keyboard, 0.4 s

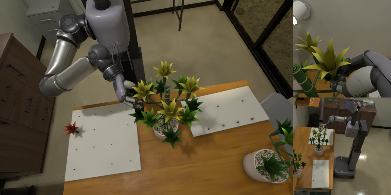R -46 426 225, 86 49 -14, -20 6 -98, 8, tips 12 28 104, 21 48 106, 5 50 105, -9 36 47. Base. Camera 807, -8 88 47, 100 9 0

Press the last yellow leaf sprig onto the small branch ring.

> a1 f8 s5 x8 thumb 2 9 -4 index -1 -5 -3 middle 0 -5 -3
